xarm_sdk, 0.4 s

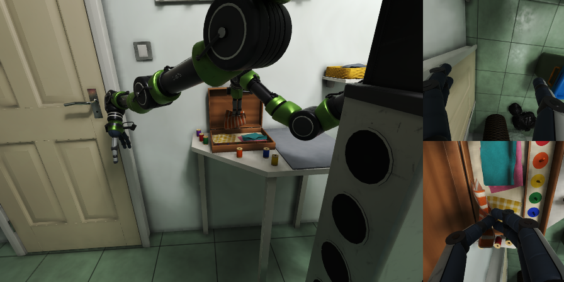R 667 137 936, 21 -1 -98, -98 1 -21, 0, tips 0 -6 145, 12 5 147, -12 5 148. L 530 683 818, 0 0 -100, -100 0 0, 126, tips 0 75 145, 12 -74 147, -12 -74 147. Base. Camera -313 316 1200, 92 -5 -39, -7 -100 -4
right.set_servo_cartesian([666.5, 137.1, 935.7, -167.7, -0.3, -90.8])
right.set_gripper_position(0)
right.move_thumb(0.0, -5.9, 145.3)
right.move_index(11.5, 5.0, 147.4)
right.move_middle(-11.5, 5.3, 147.5)
left.set_servo_cartesian([529.7, 682.9, 817.8, 179.8, -0.1, -90.0])
left.set_gripper_position(850)
left.move_thumb(0.0, 75.2, 145.4)
left.move_index(11.5, -74.1, 146.5)
left.move_middle(-11.5, -74.1, 146.5)
base.move(0.0, 0.0, 0.0)

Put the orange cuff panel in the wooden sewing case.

right.set_servo_cartesian([702.8, 175.4, 908.4, -163.5, 0.1, -90.8])
right.move_thumb(0.0, 24.0, 125.8)
right.move_index(11.5, -21.2, 132.7)
right.move_middle(-11.5, -19.7, 133.7)
left.set_servo_cartesian([529.6, 682.8, 817.8, 179.8, -0.2, -90.0])
base.move(0.0, -0.1, 0.0)
